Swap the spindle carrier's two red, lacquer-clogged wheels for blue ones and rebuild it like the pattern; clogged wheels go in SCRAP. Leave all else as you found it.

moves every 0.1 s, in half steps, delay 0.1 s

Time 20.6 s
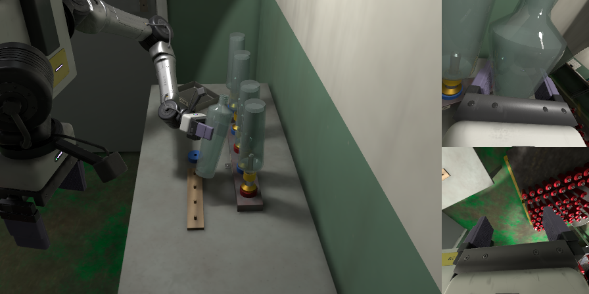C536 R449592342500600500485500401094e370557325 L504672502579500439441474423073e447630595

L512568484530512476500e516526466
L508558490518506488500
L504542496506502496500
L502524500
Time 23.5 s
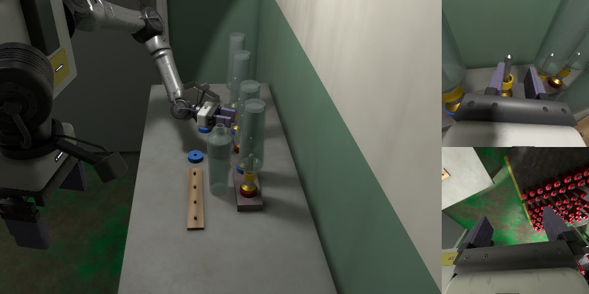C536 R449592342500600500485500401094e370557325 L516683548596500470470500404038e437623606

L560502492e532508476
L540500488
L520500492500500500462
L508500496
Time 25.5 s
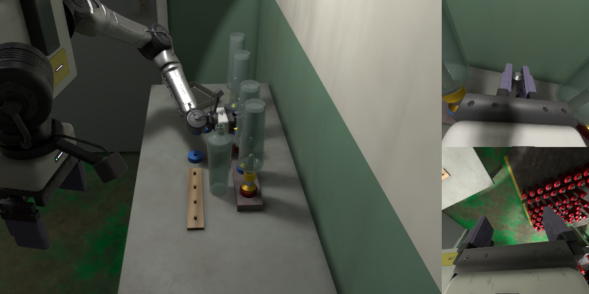C536 R449592342500600500485500401094e370557325 L529684550597500523523500403015e445635593

L498502508500462500510
L498502504500476500508
hold
hold
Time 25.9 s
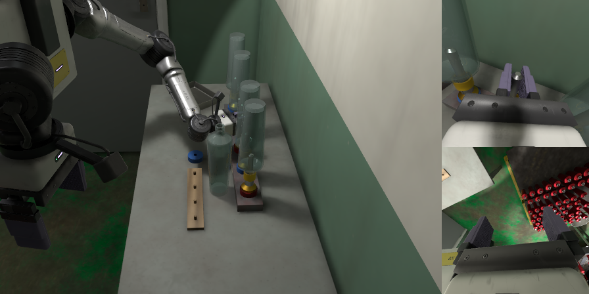C536 R449592342500600500485500401094e370557325 L528684551592500540540500408021e447638589

L498500502
L496500514500504500500
L494500524500508500500
L504498522500510500500
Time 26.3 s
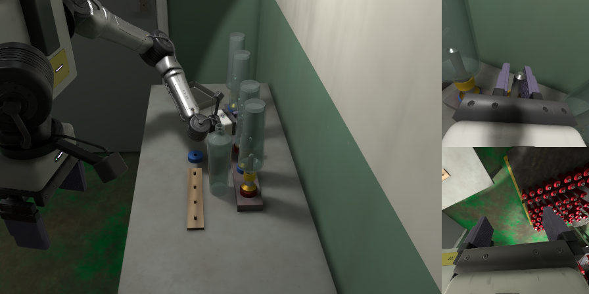C536 R449592342500600500485500401094e370557325 L528684552593500538538500407024e446638590

L516498524500508500500
L526498526500508500500
L532498522502508500500
L530498496502508500500
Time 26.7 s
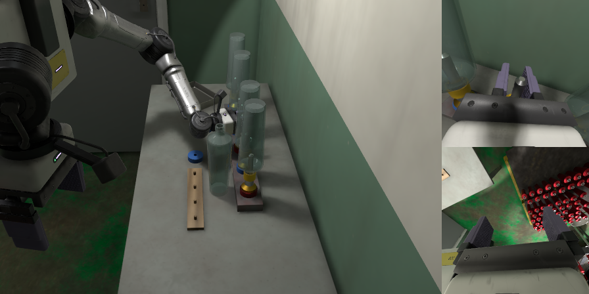C536 R449592341500600500485500401094e370557325 L532684553595500530530500405024e447635591

L520498468500508500500
L494498460500510500500
L466500468500510500500
L450502468498512500500
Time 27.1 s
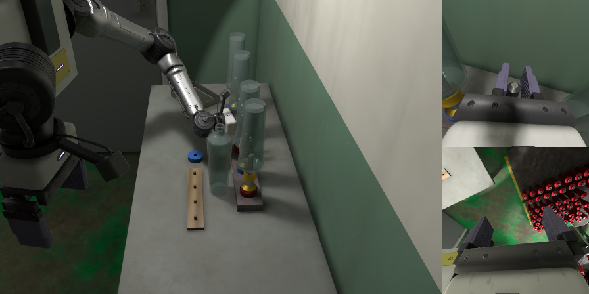C536 R450593343500600500485500401094e370557325 L532684550597500524524501403024e446636591

L448504474498510500500
L460504502500510500500
L478504528500512500500e484474530
L510502536500510500500
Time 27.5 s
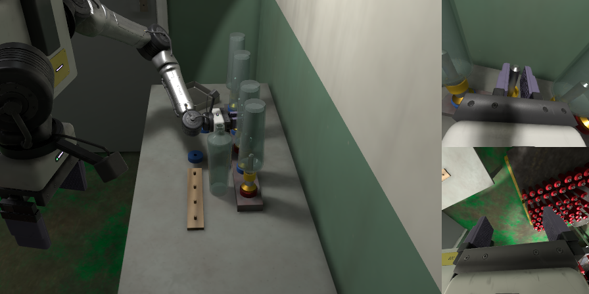C536 R449592341500600500485500401094e370557325 L524684550599500516516500401023e443633596

L540498524500510500500
L554498522502506500500
L554498516500506500500
L538496490500508500500
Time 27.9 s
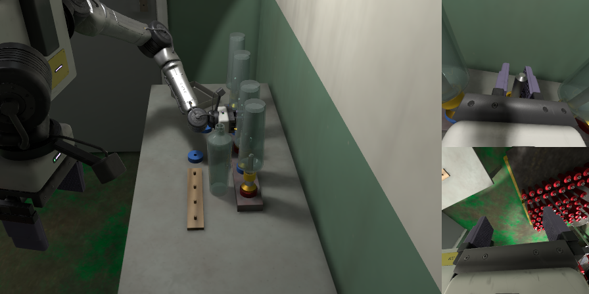C536 R449592341500600500485500401094e370557325 L531684551600500509509500400024e444632596

L516496466500508500500
L486498462500510500500
L460502476500510500500
L444502480500510500500
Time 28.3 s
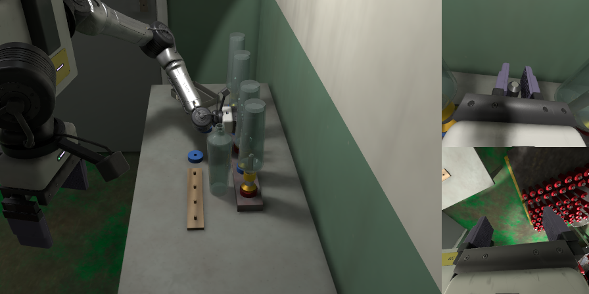C536 R450593343500600500485500401094e370557325 L533684548600500503503500400024e446632594

L444504486498510500500
L462504510500512500500e484480524
L486506532500512502500
L518502532500510500500
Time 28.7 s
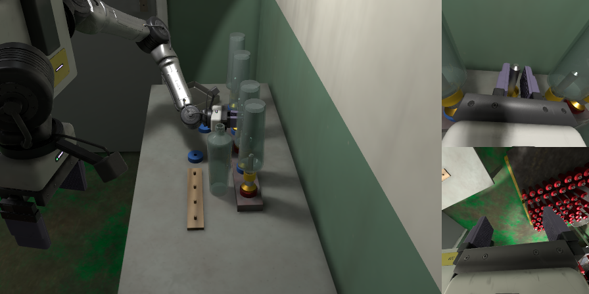C536 R449592342500600500485500401094e370557325 L524684549600500494494500400023e442630599

L542498516500508500500
L558496512500506500500
L556496506500508500500
L536496484500508500500
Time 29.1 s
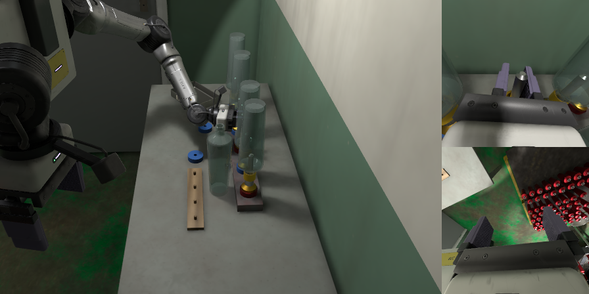C536 R449592341500600500485500401094e370557325 L531685549599500486486500401025e443628599

L510494464500508500500
L486498464500510500500
L472502482500510500500
L464504486500510500500
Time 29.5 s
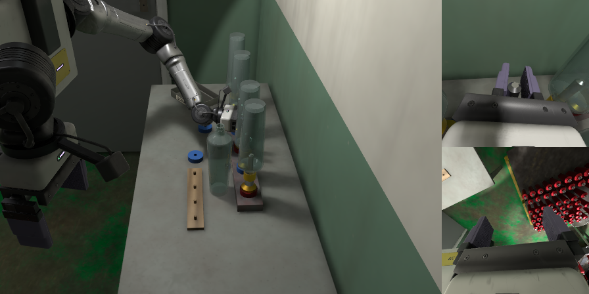C536 R450592342500600500485500401094e370557325 L533683546598500481481500402024e445629597

L462504490500510502500
L474506498500510502500
L488506506500510500500
L496504506
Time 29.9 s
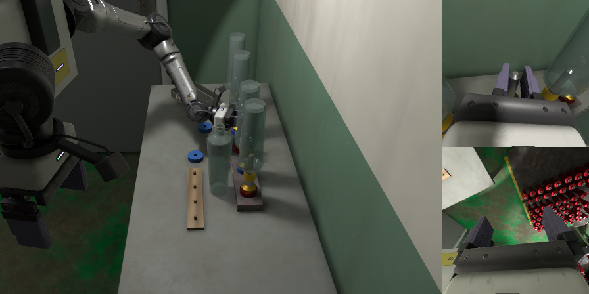C536 R449592342500600500485500401094e370557325 L529684546596500473473500404023e443627600

L500500506500502500477
hold
L502500504
hold
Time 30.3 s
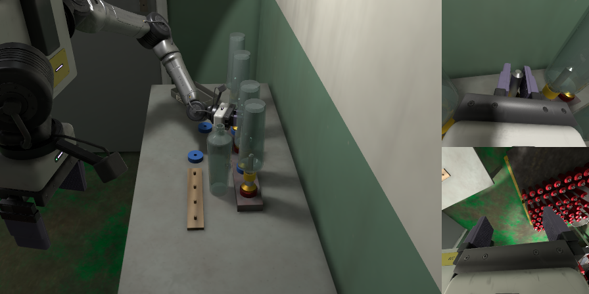C536 R449592342500600500485500401094e370557325 L528684547596500471471500404016e442626601

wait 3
L500502500500500500510
L500502500500500500508
hold
hold
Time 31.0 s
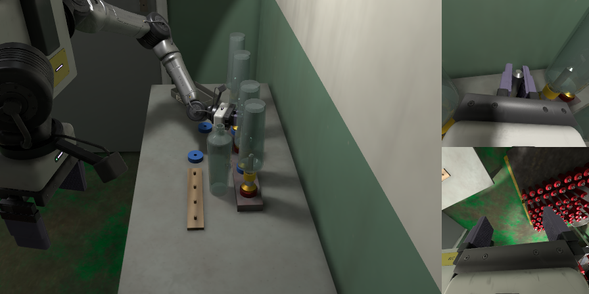C536 R449592342500600500485500401094e370557325 L528684547596500471471500404016e442626601

hold
hold
L502498508
L506498522e504490504
L514500522
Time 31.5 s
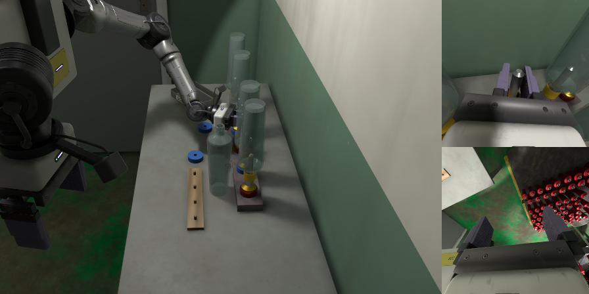C536 R449592342500600500485500401094e370557325 L529684548596500471471500404023e442626601

L524500516
L522498500
L508496474
L492496466
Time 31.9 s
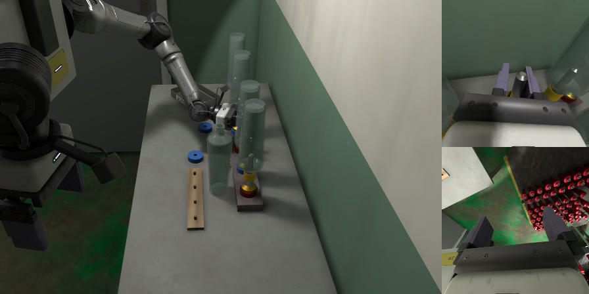C536 R449592342500600500485500401094e370557325 L531684547596500471471500404023e444626599

L476500478
L476502496
L486502506
L496504508
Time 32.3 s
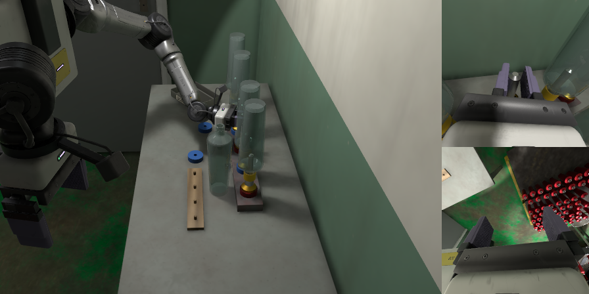C536 R450592342500600500485500401094e370557325 L529684546596500472472500404024e443627600

L498502508
L500500506500500500477
hold
L502500502
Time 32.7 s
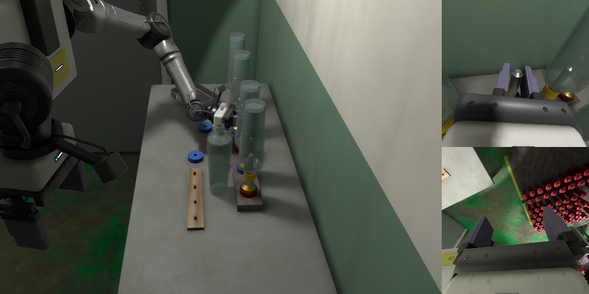C536 R449592342500600500485500401094e370557325 L528684547596500471471500404023e443626601

hold
L500500502
hold
hold
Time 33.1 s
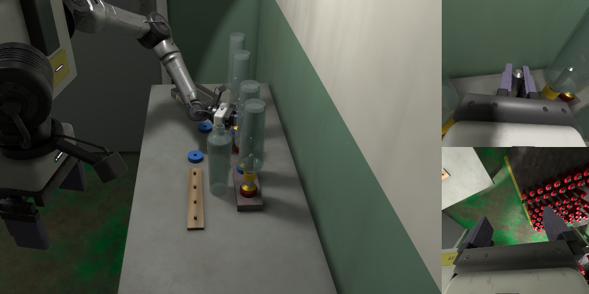C536 R449592342500600500485500401094e370557325 L529684547596500471471500404015e443626601

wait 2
L502500504500484500500
L502500508500468500500
L502500508500462500500
L502500508500462500500
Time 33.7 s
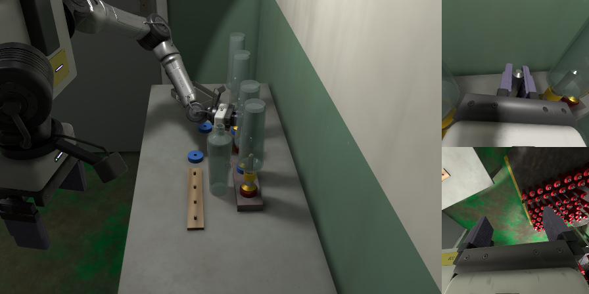C536 R449592342500600500485500401094e370557325 L529684548599500486486500401015e443629599

L500500508500462498500e512520478
L500500508500462498500
L500500508500462498500
L498500508500462498500
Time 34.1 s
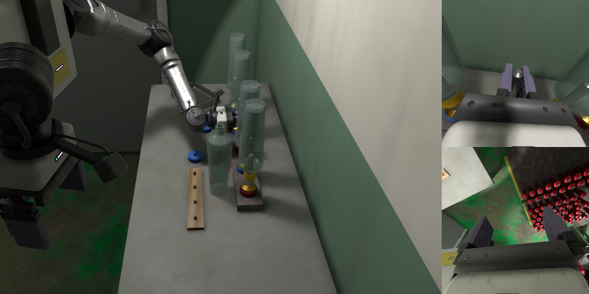C536 R449592342500600500485500401094e370557325 L529684550599500514514500401015e445634594

L498500508500462498500
L498500506500466500510
L500500504500478500508
hold
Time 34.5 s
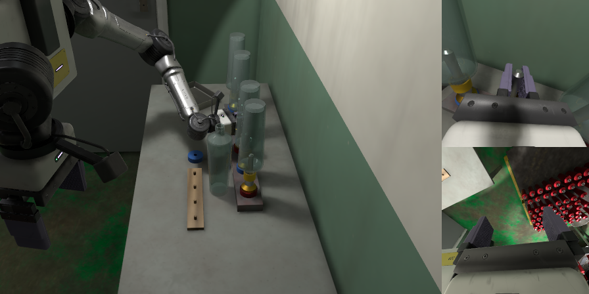C536 R449592342500600500485500401094e370557325 L528684551592500538538500408015e446638589

L500500500
hold
hold
L500500498500504500500
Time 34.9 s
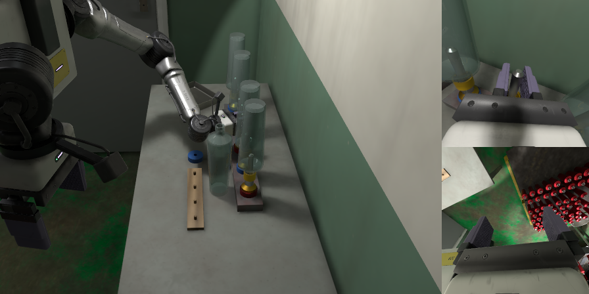C536 R449592342500600500485500401094e370557325 L528684551592500540540500408023e447639588

L502500498500516500500
L502500496500530500500
L502500496500536500500
L502498492500538500500
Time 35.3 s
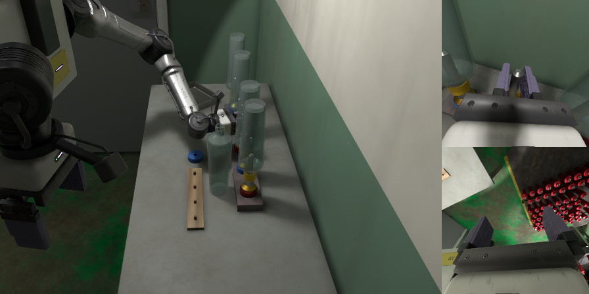C536 R449592342500600500485500401094e370557325 L529684551597500523523500403023e445635593

L502498492500538500500
L500500492500538500500
L498502494500538500500
L498500494500538500500e500474518
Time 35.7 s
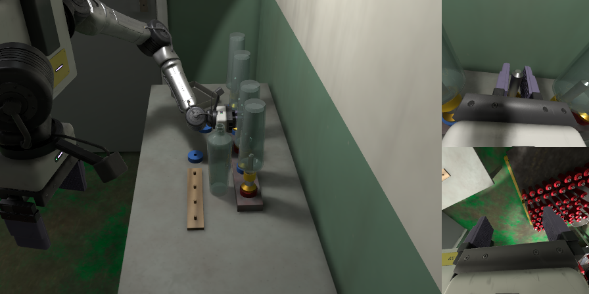C536 R449592342500600500485500401094e370557325 L529684549600500498498500400023e443631597

L498500494500538500500
L498498494500534500477
L498500496500522500500
hold
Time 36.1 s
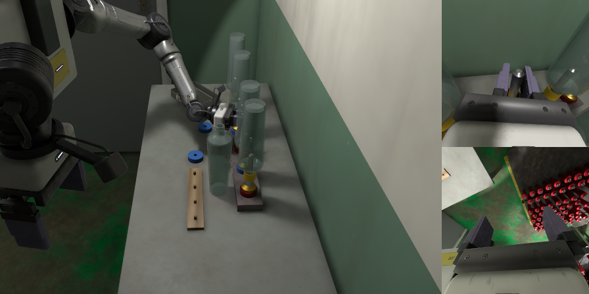C536 R449592342500600500485500401094e370557325 L528684548596500473473500404023e443626601

L502500498
hold
L502500500
hold
hold
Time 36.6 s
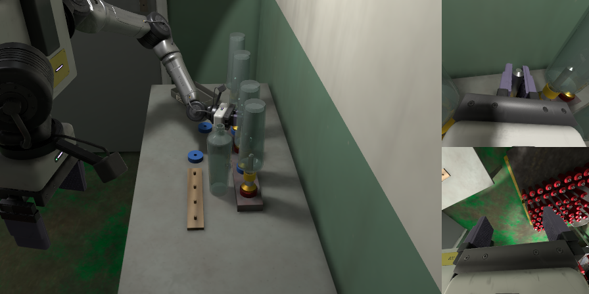C536 R449592342500600500485500401094e370557325 L528684547596500471471500404015e443626601

hold
L502498504500484500500
L504496506500468500500
L504494506500462500500
L502492508500462500500
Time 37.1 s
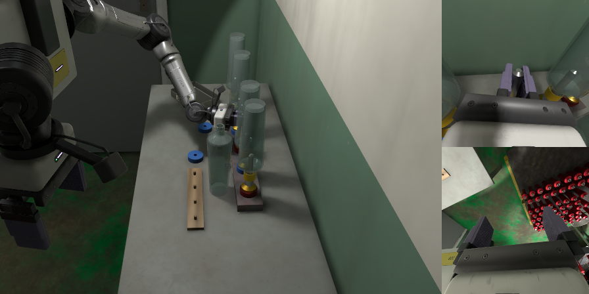C536 R449592342500600500485500401094e370557325 L529684548598500483483500402015e443628600

L502494508500462498500
L500498506500462498500
L500500508500464500500
L500500508500464500500e514520474
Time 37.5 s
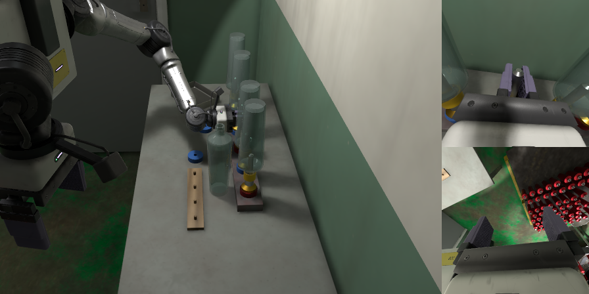C536 R449592342500600500485500401094e370557325 L529683550599500511511500401015e444633596

L500498508500462500500
L500498506500464500500
L500498504500478500500
hold
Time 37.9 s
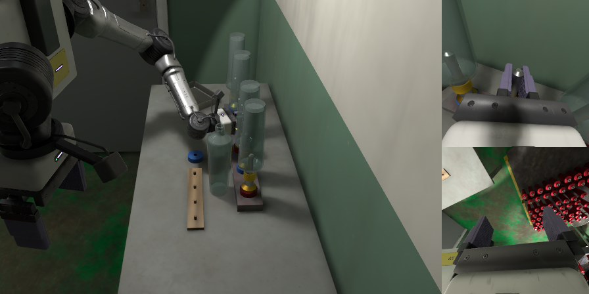C536 R449592342500600500485500401094e370557325 L528683551593500537537500407015e446637590

hold
hold
hold
L500488500
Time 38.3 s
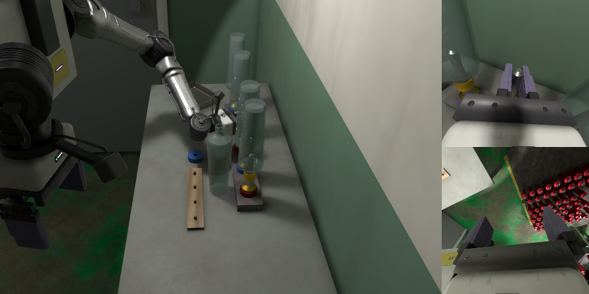C536 R449592342500600500485500401094e370557325 L528683551592500540540500408015e447638589

L496478496
L482484478500504500500
L466500458500510500500
L452520438500518498500
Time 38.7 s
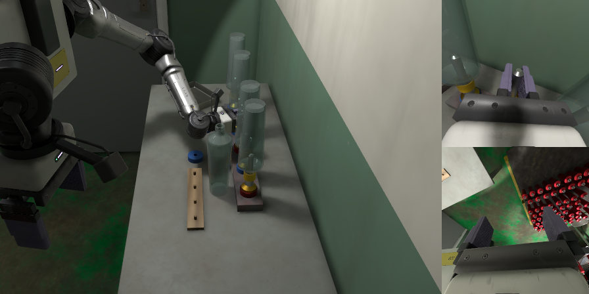C536 R449592342500600500485500401094e370557325 L526680548593500538538500407015e446638590

L444534426500526498500
L442544424500532500500e492522486
L446552430500532500500
L456556442500528500500
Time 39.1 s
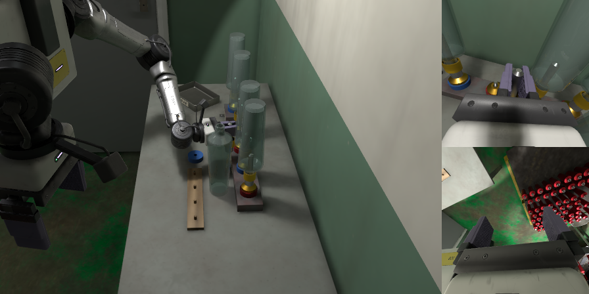C536 R449592342500600500485500401094e370557325 L515687535598500522522500402015e444642588

L466558454500522500500
L480548472500514500500
L492536488
L498522498
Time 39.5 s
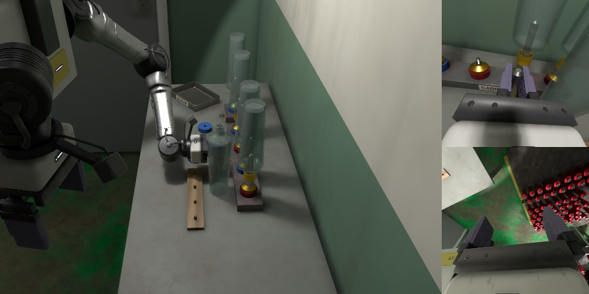C536 R449592342500600500485500401094e370557325 L508698525600499506506500400015e442648583

L500512500
L500504500
hold
L500500502
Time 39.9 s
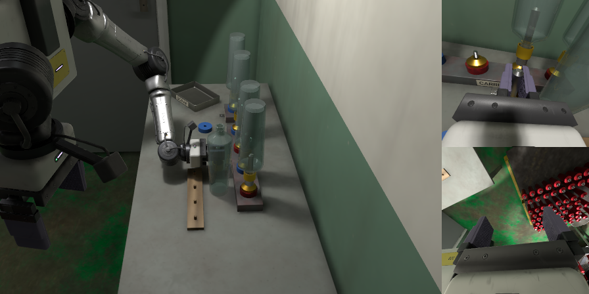C536 R449592342500600500485500401094e370557325 L507702524600500505505500400015e442649582

hold
hold
hold
L500500502500500500513
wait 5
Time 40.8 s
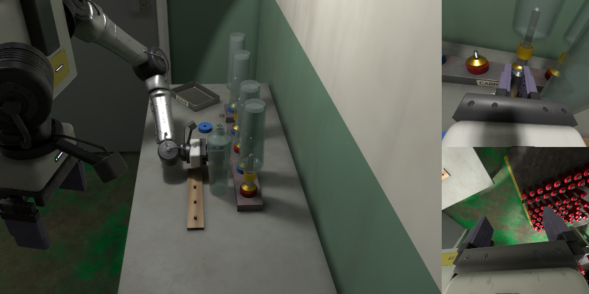C536 R449592342500600500485500401094e370557325 L507702525600500505505500400022e442649582

hold
hold
L490500498500500500536
L472500498
L450502502500500502500
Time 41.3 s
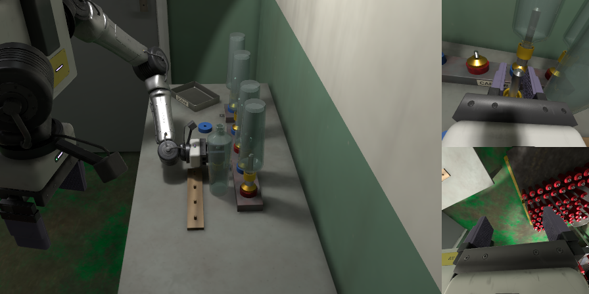C536 R449592342500600500485500401094e370557325 L507702525600500505505500400037e441649582

L434500508500500504500e480496520
L440500524500500508500
L464498548500500512500
L500498568498500518500
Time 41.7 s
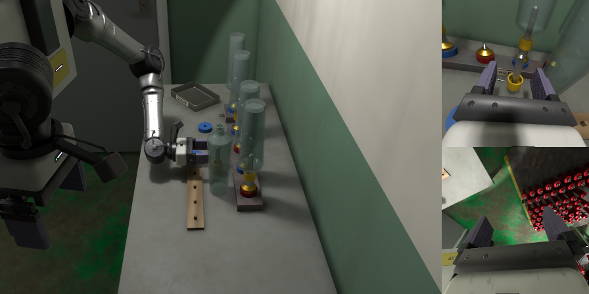C536 R449592342500600500485500401094e370557325 L494702528600504505505500400064e436646589

L534498576498498524500
L562500570498498526500
L580502558498500526500
L588506544498500526500e530460512
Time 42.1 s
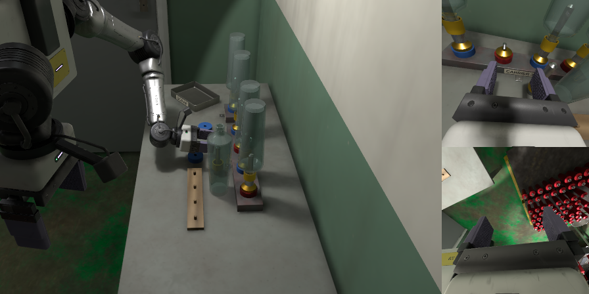C536 R449592342500600500485500401094e370557325 L500702542598519506506500400064e436638597

L592510530498498526500e538472496
L584516518500498520500
L566520508500500510500
L542522502
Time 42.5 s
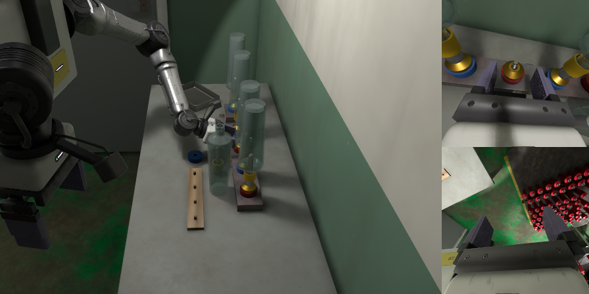C536 R449592342500600500485500401094e370557325 L519704549593536506507500400064e443632596

L522516502500500502500
L510508500500500502460
L506504502500500500460
L502502500500500500460
